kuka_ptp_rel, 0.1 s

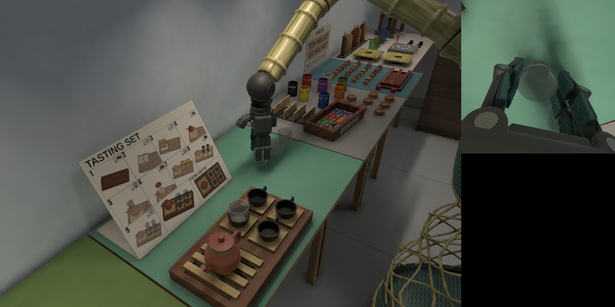R joints 122 29 39 104 -65 -54 35, 742 -157 822, 0 0 -100, 31 -95 0, 53. Torso joints 551. Camera 679 811 1460, 14 -82 -56, -99 -14 -4

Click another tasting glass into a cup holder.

PTP_REL {A1 0.59, A2 -0.63, A3 1.29, A4 0.02, A5 0.78, A6 -1.18, A7 0.73}
GRIP(43.0)
